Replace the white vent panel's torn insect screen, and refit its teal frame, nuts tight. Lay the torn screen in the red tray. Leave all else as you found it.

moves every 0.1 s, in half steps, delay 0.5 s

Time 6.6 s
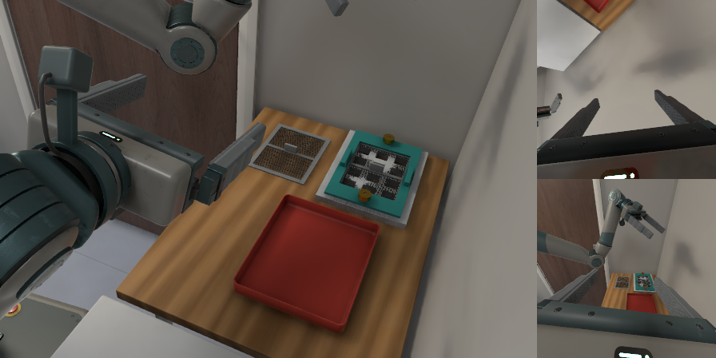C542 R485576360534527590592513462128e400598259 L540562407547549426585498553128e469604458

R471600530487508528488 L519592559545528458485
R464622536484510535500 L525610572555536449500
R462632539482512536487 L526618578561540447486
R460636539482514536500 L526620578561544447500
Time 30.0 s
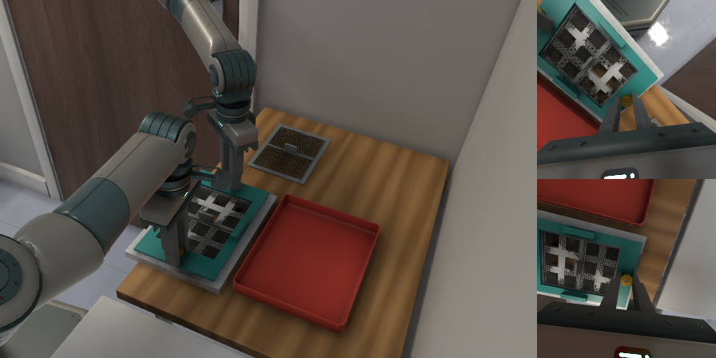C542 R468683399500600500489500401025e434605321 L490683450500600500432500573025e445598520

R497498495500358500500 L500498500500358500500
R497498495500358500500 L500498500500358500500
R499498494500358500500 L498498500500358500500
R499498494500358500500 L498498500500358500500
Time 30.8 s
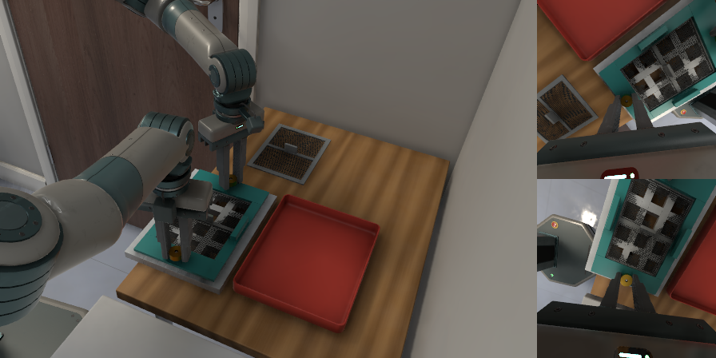C542 R468683399500600500600500505025e443590321 L490683450500600499439500421025e438609517

R499498496500358500500 L500498498500358500500
R499498496500358500500 L498498499500360500500
R499498496500358500500 L498498499500360500500e473550459
R498498499500358500500 L498498499500358500500
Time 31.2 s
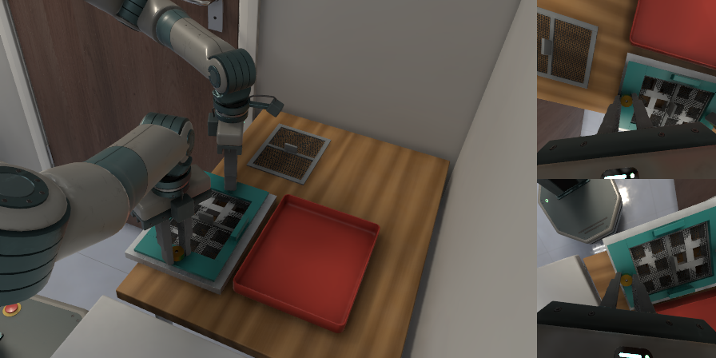C542 R468683399500600500561500579025e445584323 L490683450500600500521500402025e434616514

R498498499500366500500 L498498499500366500500
R498498499500406500500 L498498499500406500500
hold
hold
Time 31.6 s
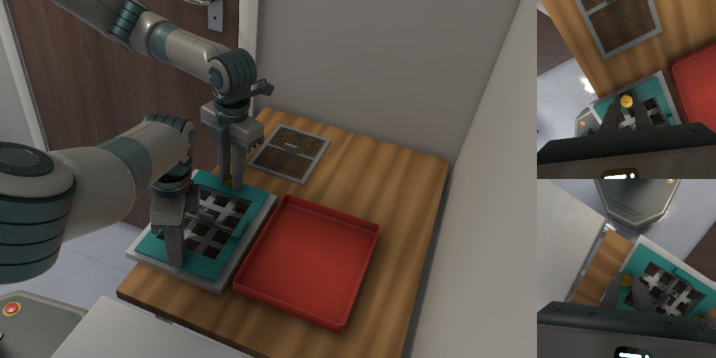C542 R468683399500600500479500598025e447579324 L490683450500600500588500452025e428625508

hold
hold
R498498500500548498512 L498498499500548500512
R498498500500596498500 L498498499500596500500
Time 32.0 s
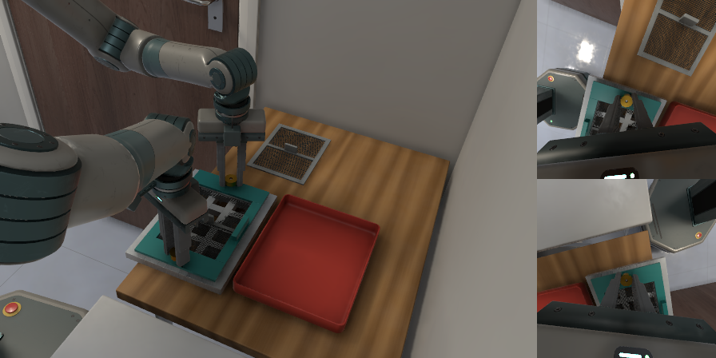C542 R468683398499600500426500567025e448576326 L490683450500600500599500513025e424632501

R498498499500630500500 L498498500500630500500
R498498499500638500500 L498498500500638500500
R498498499500640500500 L498498499500640500500
R498498499500642500500 L498496499500640500500
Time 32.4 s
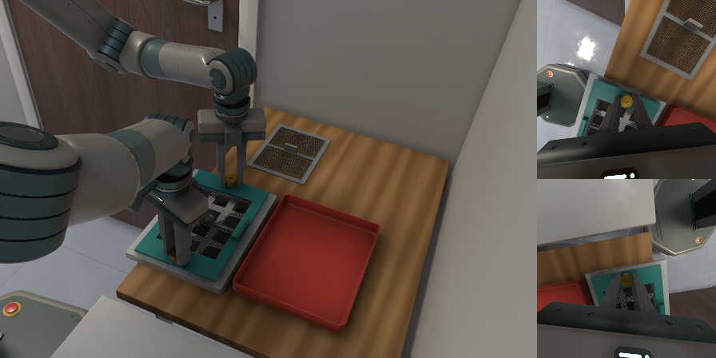C542 R468683398500600500430500572037e448576326 L490683450500600500600500507037e424632502

R498498499500642500500 L500496498498642500500
R498500499500642500500 L498496500500642502500
R498498499500642498500 L498498499500642502500
R498498499500642498500 L498498499500640500500
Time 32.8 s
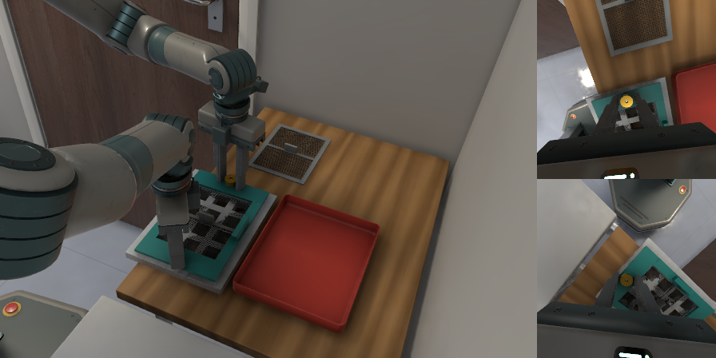C542 R468683399500600500504500600037e446580324 L490683450501600501573500432037e430623510

R498498500500642498500 L498496500500640500500
R498500500500640498500 L498496499500642500500
R498498499500640500500 L498496499500642500500
R498498499502642500500 L498498499500642500500
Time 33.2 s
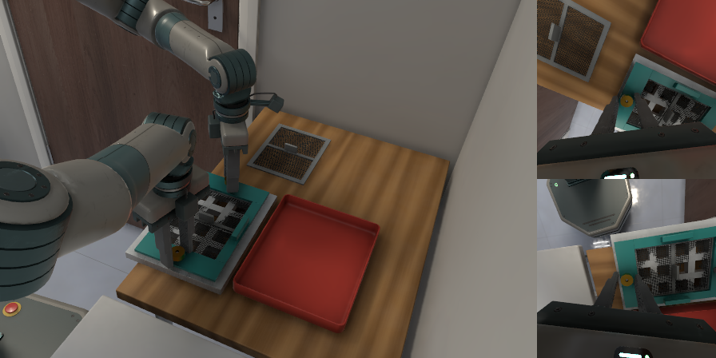C542 R468683398499600500579501561037e444586323 L490683450500600500495500400037e435614515

R498498499500642498500 L498498500500640500500
R496498499500642498500 L498498499500640500500
R498498499500642498500 L498496500500642500500
R498498499500642498500 L498496499500642500500
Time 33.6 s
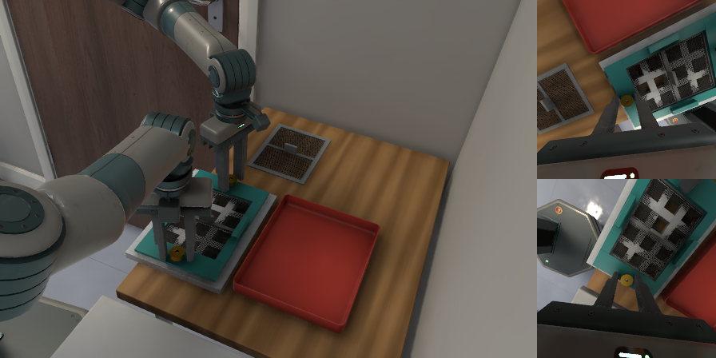C542 R468683399499600500598501480037e442592322 L490683450500600500421500439037e439607518

R498500499500640500500 L498496499500642500500
R498500499500640500500 L498498499500642500500
R498498499500642498500 L498498500500642500500
R498498499500642498500 L498498499500640500500
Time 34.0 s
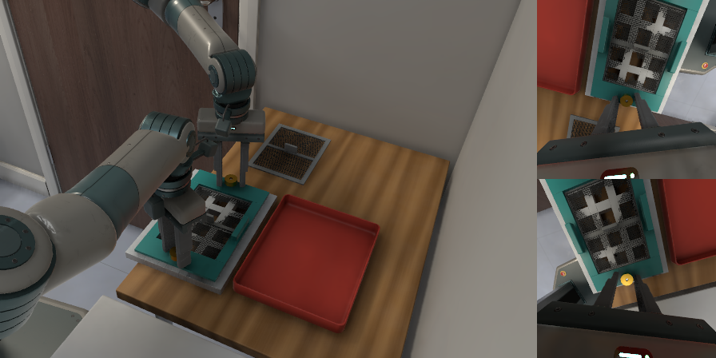C542 R468683399500600500548500412037e438599321 L490683450500600500402500520037e443601519

R498498499500642498500 L498498499500640500500
R498500499500638500500 L498498499500638500500
R498500500500626500500 L500496498500628500500
R498500499498610500500 L498496499500610500500
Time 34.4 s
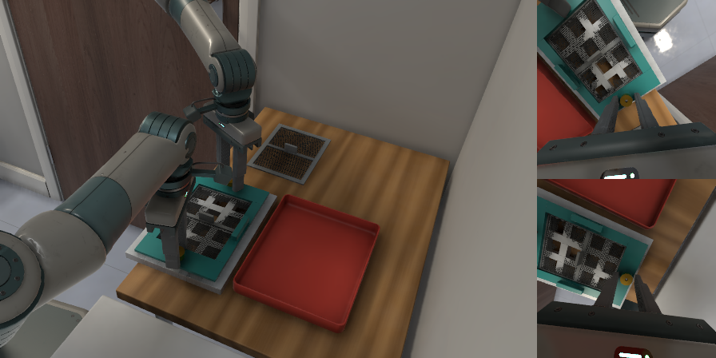C542 R468683399499600500464500407037e433608321 L490683450500600500452500588037e446597520

R498498499498586500500 L498498500500586500500
R498498499500560498480 L498498500500560500480
R498498500500520498500 L498498500500520500500e506492499
R498498499500482500500 L498496499500482500500
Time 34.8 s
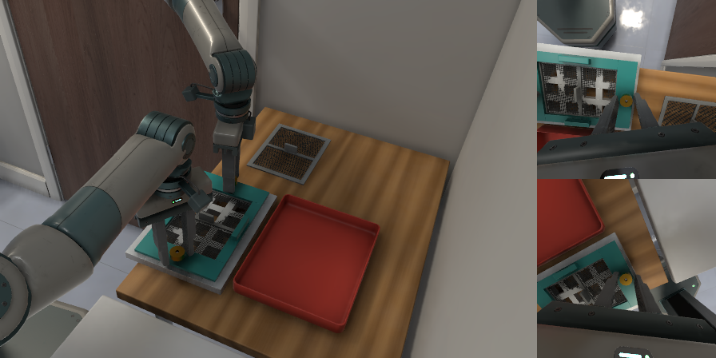C542 R468683399500600501407500464037e427616324 L490683450500600500533500594037e448593520

R498498499500444500500 L500496498500444500500
R498498499500418500500 L500496498500418500500
R498498499500392500500 L500496498500392500500
R498498499500374500500 L498496499500374500500
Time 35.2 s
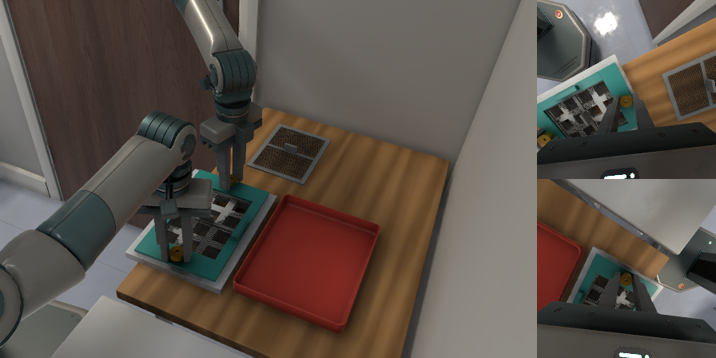C542 R468683399500600500400500504025e424620326 L490683450500600500568500573025e449591520

R498498499500364500500 L498496499500364500500
R497498497500360500500 L498496499500360500500
R497498497500360500500 L498496499500360500500
R497498497500358500500 L498496500500358500500
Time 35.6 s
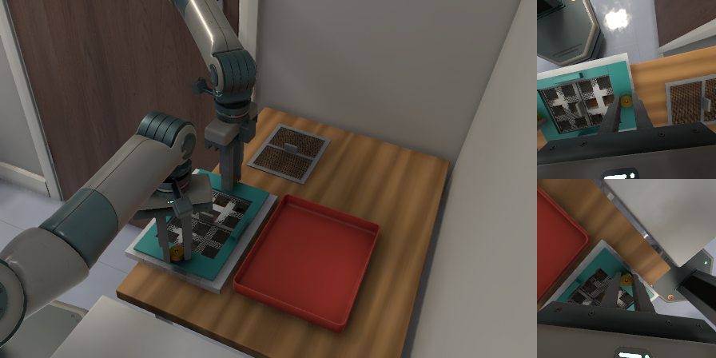C542 R468683399500600500408500461025e427616324 L490683450500600500530500595025e448592520

R497498497500358500500 L498496500500358500500
R497498497500358500500 L498496500500358500500
R497498497500358500500 L498496500500358500500
R497498495500358500500 L498496500502358500500
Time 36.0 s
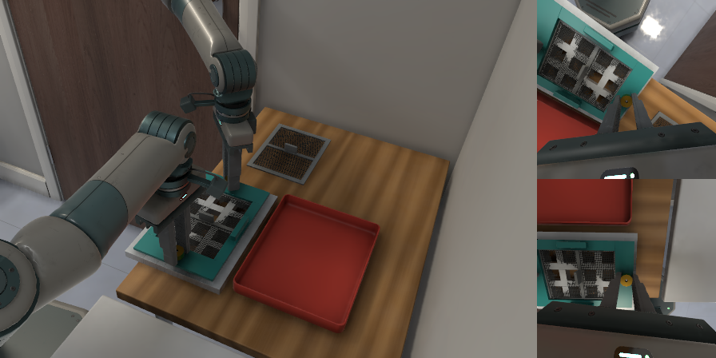C542 R468683399500600500468500405025e433607321 L490683450500600500449500586025e446596520

R497498495500358500500 L498496500502358500500
R497498495500360500500 L498496500502358500500
R497498497500360500500 L499496502502358500500
R497498497500358500500 L499496502500358500500
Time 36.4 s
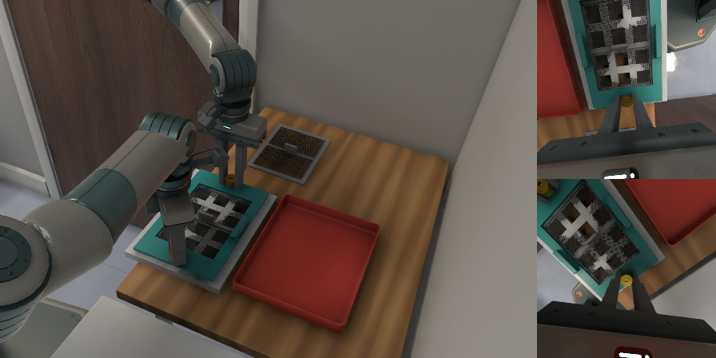C542 R468683399500600500551500414025e438599321 L490683450500600499401500517025e443601519

R499498496500358500500 L499496502500358500500
R499498496500358500500 L498496500500358500500e483534482
R499498496500358500500 L498496500500358500500
R497498497500358500500 L500496500500358500500
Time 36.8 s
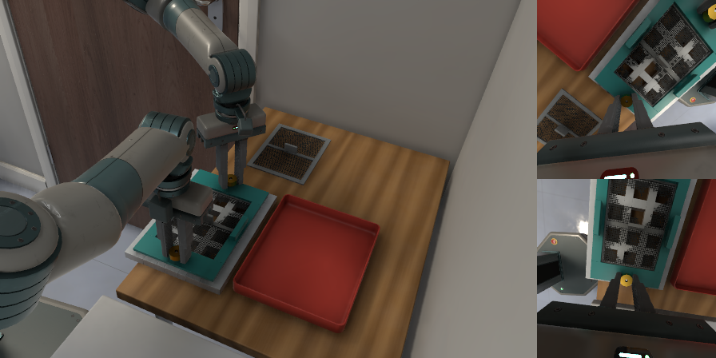C542 R468683399500600500599500483025e442591321 L490683450500600500423500436025e439607518

R497498497500358500500 L500496500500358500500
R497498497500358500500 L498496499500360500500
R497498497500358500500 L498496499500360500500
R498498499500358500500 L498496499500358500500
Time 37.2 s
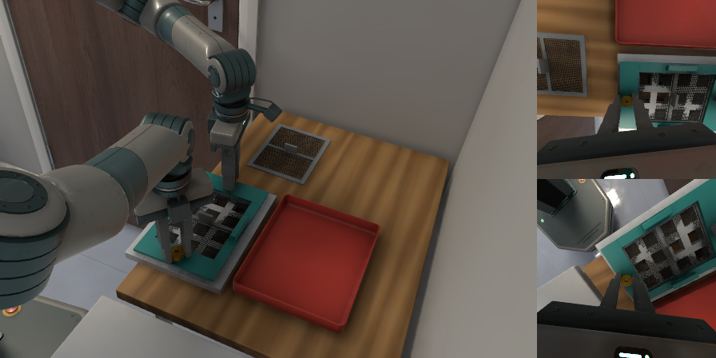C542 R468683399500600500576500564025e445585323 L490683450500600500500500400025e435613515

R498498499500358500500 L498496499500358500500
R498498499500366500500 L498496499500366500500
R498498499500406500500 L496496499500406500500e481534466
hold
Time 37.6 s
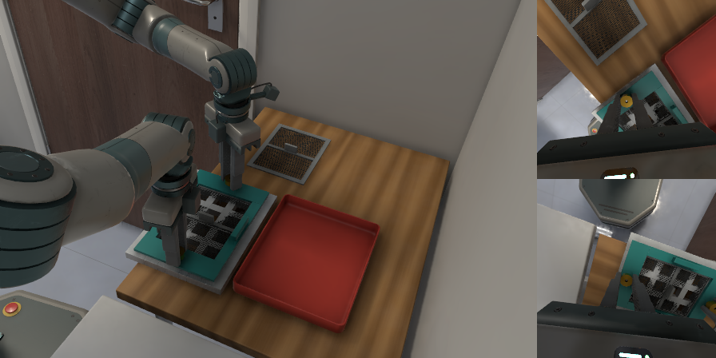C542 R468683399500600500500500600025e447579324 L490683450500600500576500435025e430622510

hold
hold
hold
hold
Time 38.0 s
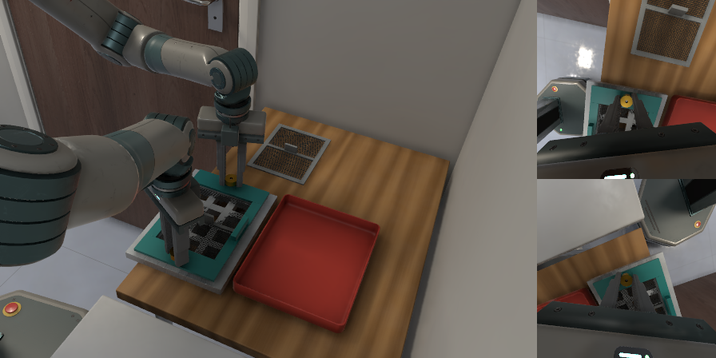C542 R468683398500600500430500571025e448575326 L490683450500600500600500508025e425631502

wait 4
R498498500500548500512 L500496498500548500512
R498498500500596500500 L500496498500596500500
R498498499500630500500 L500496500500630500500
R498498499500638500500 L496498501500638500500
R498498499500640500500 L498496499498640500500
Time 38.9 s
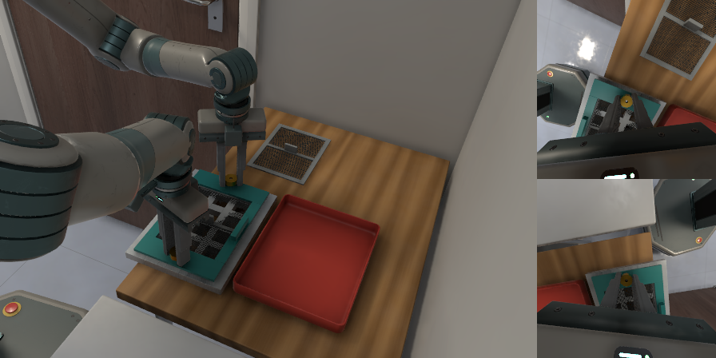C542 R468683398500600500425500567025e448575326 L490683450500600500599500514025e425631502

R498498499500642498500 L498496499498642500500
R498498499500642498500 L498496499500642500500
R498498499500642500500 L498498499500642500500
R498498499500642500500 L498498499500640500500
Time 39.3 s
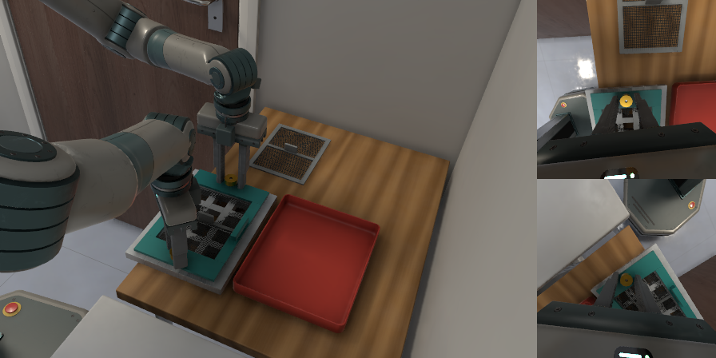C542 R468683399500600500483500598037e447579325 L491683450500600501586500449037e429624508

R498498499500642500500 L498498499500640502500
R496500499500642498500 L498496500500640500500
R498498499500642498500 L498496500500642500500
R498498499500640498500 L498496499500642500500
